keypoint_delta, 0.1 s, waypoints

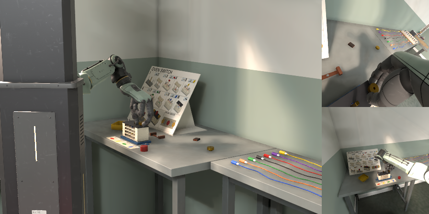R -82 451 2058, 1 100 1, 86 0 -50, 19, tips 19 36 149, 32 74 150, 8 74 150, -13 50 71. Base. Camera 545, 0 19 98, 100 0 0

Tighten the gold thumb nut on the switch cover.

R501500502497500503501499493t500499500i500501501m500500501r500500500 B500500500
